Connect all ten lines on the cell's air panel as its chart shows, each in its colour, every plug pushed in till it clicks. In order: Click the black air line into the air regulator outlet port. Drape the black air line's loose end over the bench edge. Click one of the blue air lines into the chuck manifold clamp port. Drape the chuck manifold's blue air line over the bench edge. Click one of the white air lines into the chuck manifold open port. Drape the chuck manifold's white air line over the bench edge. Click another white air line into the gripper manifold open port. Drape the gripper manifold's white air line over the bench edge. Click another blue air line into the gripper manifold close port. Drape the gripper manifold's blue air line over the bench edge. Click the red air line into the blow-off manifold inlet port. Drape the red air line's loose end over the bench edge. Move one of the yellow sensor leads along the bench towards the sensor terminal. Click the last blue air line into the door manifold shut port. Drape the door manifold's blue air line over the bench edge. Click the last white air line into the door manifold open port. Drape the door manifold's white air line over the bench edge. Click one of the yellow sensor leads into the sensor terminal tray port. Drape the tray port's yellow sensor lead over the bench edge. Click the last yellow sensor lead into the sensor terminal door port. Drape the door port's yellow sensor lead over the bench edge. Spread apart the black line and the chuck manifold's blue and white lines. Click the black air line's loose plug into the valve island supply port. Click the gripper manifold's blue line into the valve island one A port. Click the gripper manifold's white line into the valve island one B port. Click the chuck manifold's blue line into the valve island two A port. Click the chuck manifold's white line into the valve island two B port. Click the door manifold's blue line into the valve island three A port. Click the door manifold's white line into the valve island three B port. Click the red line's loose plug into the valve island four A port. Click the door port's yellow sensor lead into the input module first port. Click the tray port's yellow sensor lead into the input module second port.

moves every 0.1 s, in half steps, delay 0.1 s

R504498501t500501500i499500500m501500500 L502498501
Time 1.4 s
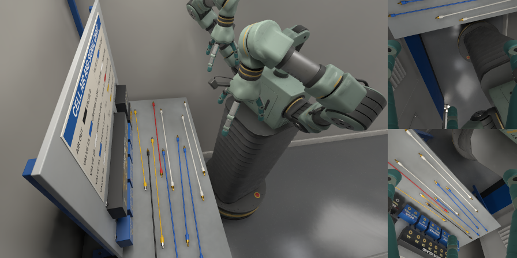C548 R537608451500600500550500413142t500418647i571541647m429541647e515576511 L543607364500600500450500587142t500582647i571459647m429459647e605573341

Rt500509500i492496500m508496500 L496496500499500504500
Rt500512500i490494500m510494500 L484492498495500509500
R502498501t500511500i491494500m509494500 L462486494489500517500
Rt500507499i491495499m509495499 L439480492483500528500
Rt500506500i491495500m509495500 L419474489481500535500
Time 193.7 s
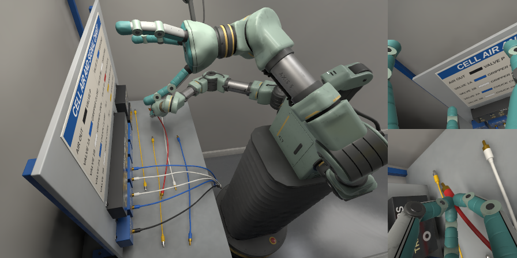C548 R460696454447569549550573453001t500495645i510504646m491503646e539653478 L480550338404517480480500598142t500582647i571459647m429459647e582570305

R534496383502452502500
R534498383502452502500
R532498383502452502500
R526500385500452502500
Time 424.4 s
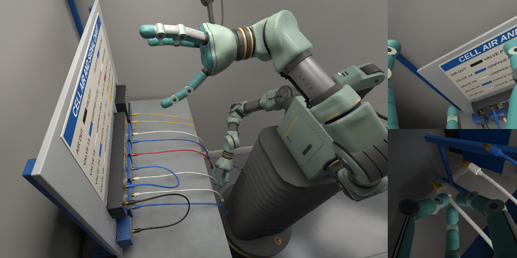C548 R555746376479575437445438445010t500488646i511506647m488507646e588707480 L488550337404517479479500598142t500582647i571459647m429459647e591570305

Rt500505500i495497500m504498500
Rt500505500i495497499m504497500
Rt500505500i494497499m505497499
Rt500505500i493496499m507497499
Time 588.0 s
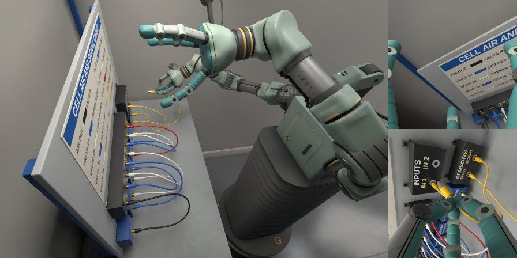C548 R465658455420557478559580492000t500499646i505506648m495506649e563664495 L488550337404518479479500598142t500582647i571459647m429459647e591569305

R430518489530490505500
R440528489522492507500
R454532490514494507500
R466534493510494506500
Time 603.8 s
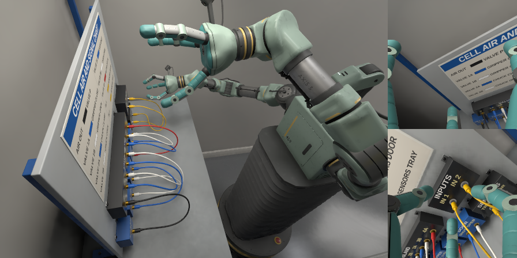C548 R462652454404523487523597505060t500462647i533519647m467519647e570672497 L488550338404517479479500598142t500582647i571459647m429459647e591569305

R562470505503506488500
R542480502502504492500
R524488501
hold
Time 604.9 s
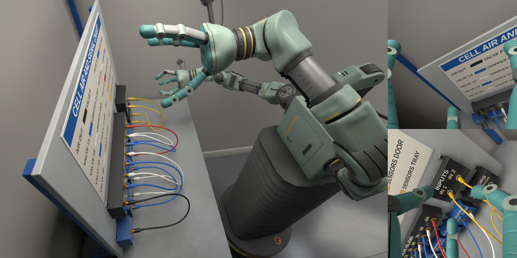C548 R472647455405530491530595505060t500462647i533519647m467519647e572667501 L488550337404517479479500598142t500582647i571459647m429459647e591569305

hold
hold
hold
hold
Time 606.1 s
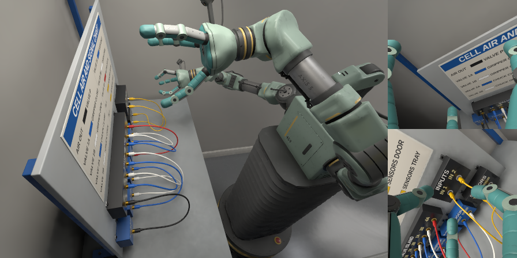C548 R472647455405530491530595505060t500462647i533519647m467519647e572667501 L488550337404517479479500598142t500582647i571459647m429459647e591569305

done
